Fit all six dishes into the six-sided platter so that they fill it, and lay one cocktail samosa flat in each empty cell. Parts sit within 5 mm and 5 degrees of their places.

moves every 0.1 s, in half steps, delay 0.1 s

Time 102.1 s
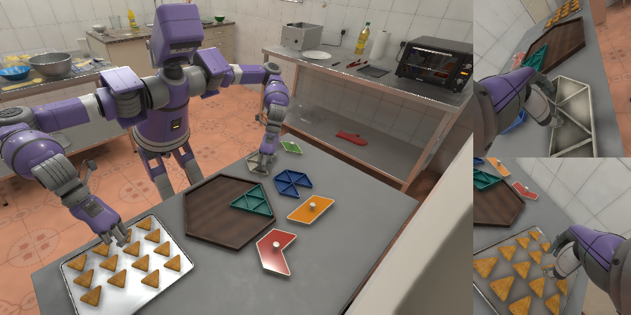C538 R422651355500600500587500451034t515522625i523571625m506571625r490540566e343601413 L534678467500600500531500595061t515491624i524415625m506415625r490460566e546613561

L500510500
L500500500
hold
Lm500499500
hold
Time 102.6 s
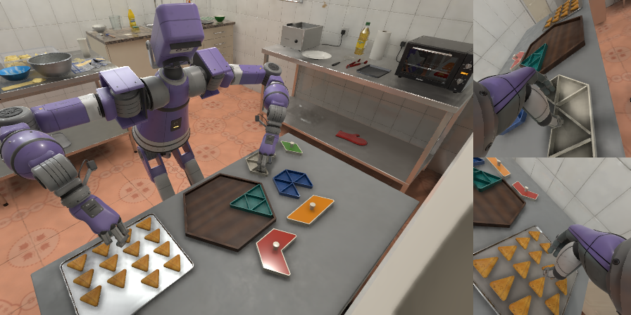C538 R422651355500600500587500451034t515522625i523571625m506571625r490540566e343601413 L534678467500600500531500595062t515492624i524415625m506415625r490460566e546614561

hold
Lm500499501
Li500501500m500500501
hold
Lt500497500i500502500m500501500
L502500501t500494500i500505500m500505500
Li500505500
Lt500495500i500505500m500505500
Lt500496500i500505500m500505500
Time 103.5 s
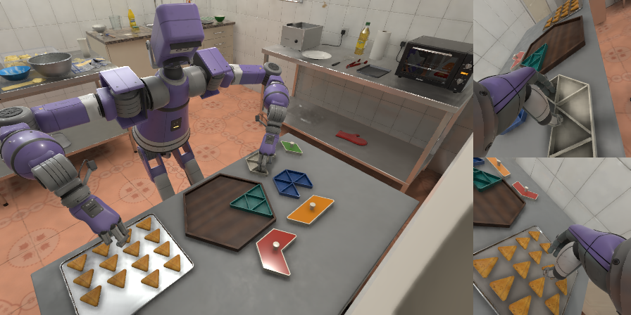C538 R422651355500600500587500451034t515522625i523571625m506571625r490540566e343601413 L535678467500600500531500595052t515487624i524420625m506419625r490460566e546614561

Lt500496500i500505500m500505500
Lt500501500i500505500m500505500
Li500505500m500505500
Li500504500m500505500
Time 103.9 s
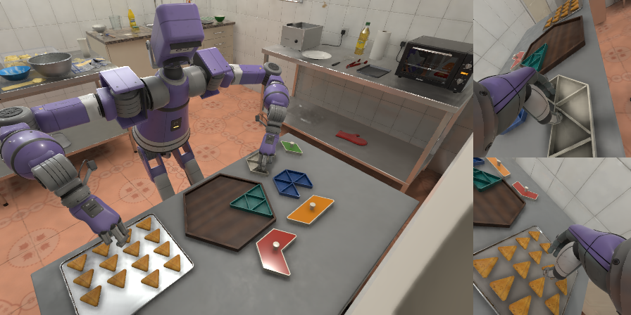C538 R422651355500600500587500451034t515522625i523571625m506571625r490540566e343601413 L535678467500600500531500595044t515485624i524426625m506424626r490460566e546614561

Li500504500m500506500
Li500504500m500506500
Li500504500m500506500
Li500504500m500500499
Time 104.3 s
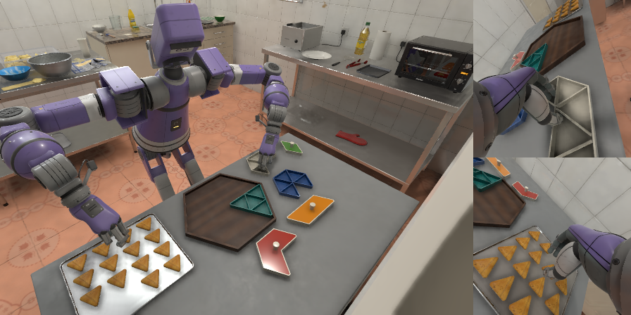C538 R422651355500600500587500451034t515522625i523571625m506571625r490540566e343601413 L535678467500600500531500595040t515487624i524431625m506431626r490460566e546614561

Li500505500
Li500505500
Li500505500
Lt500496500i500501500
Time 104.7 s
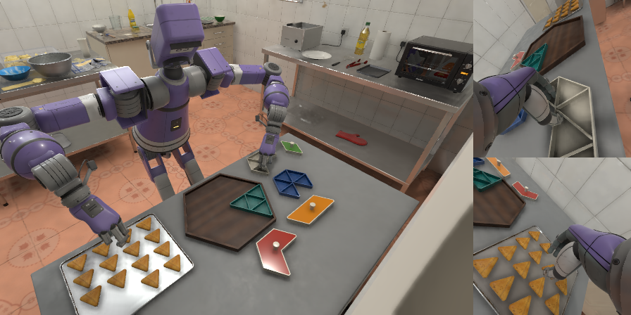C538 R422651355500600500587500451034t515522625i523571625m506571625r490540566e343601413 L535678467500600500531500595039t515487624i524436626m506430625r490460566e546614561

Lt500489499i499503499m500503499r500500498
Lt501483498i499505498m500506499r500500497
Lt501482497i499507497m500507498r500500497
Lt501485498i499507498m500507498r500500497
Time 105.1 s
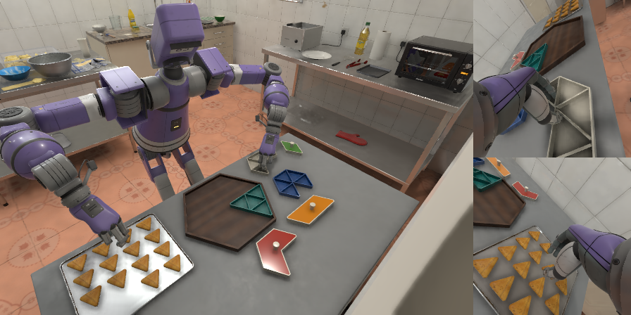C538 R422651355500600500587500451034t515522625i523571625m506571625r490540566e343601413 L535678467500600500531500595033t515483624i523437625m507431625r490460564e546614561

Lt501484498i499509498m499509498r500500497
Lt500486498i499508498m499508498r500500497
Lt500489498i500507498r500500497
Lt500488498r500499497
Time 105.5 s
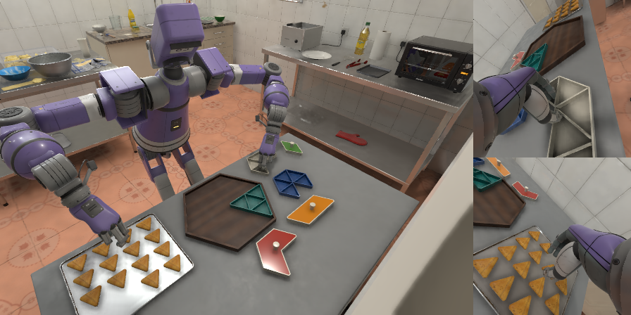C538 R422651355500600500587500451034t515522625i523571625m506571625r490540566e343601413 L535678467500600500531500595032t515482624i523438625m507432625r490460560e546614561

Lr500499497
L498490499500502500500t500487498i500506499
L496478496
L485466486500510500500r500499499
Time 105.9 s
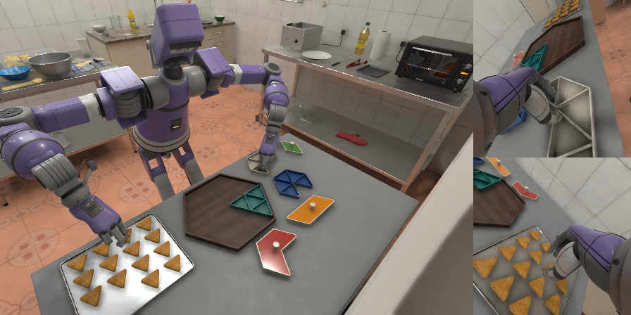C538 R422651355500600500587500451034t515522625i523571625m506571625r490540566e343601413 L534677467500600500532500595032t515483624i524438625m507433625r490459557e546613561

L471458474502520501500
L459462461502528501500t500485498i499507498m499507498r500499499
L451474455500532500500t501483497i499508497m499508497r500499499
L447486453500536500500t501481496m499509497
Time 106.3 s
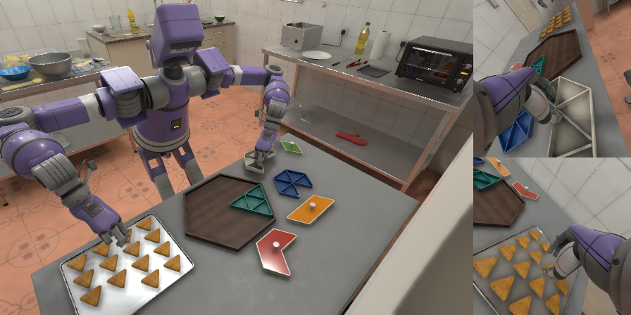C538 R422651355500600500587500451034t515522625i523571625m506571625r490540566e343601413 L527669461500600500547500588032t515483624i523439626m507433625r490458556e549616552

L448494451500536500500t501481497
L448498451500534500500i499508498
L447498451500536500500e510518418
L447498453500536500500e506514418
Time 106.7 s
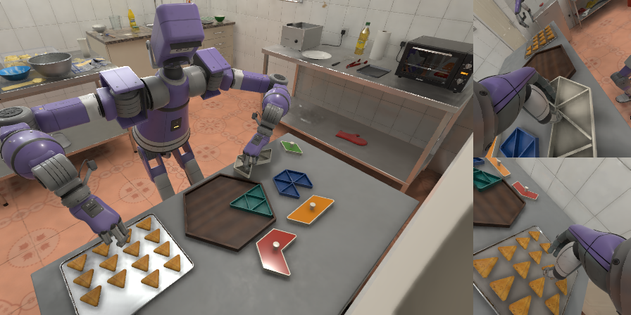C538 R422651355500600500587500451034t515522625i523571625m506571625r490540566e343601413 L516668450500600500569500573031t515482625i523439626m507433625r490457555e552621535

L447498453500536500500e500514415
L446500452500534500500t501481496i499509497m499510497e495514412
L448500451500534500500
L448500451500536500500
